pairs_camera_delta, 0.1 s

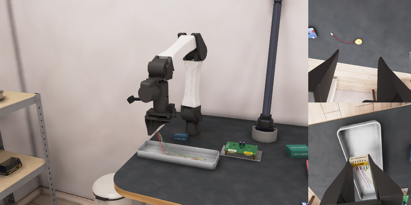R -11 108 1087, 4 95 30, 37 -29 88, 31. L 582 177 730, 0 98 19, 92 7 -37, 75. Camera 530, -3 -95 -30

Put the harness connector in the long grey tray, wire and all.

R: position x=-6 y=+31 z=+10 rotation rx=+1.4 ry=-0.1 rz=-0.1 grip=-10 | L: position x=+0 y=+0 z=+0
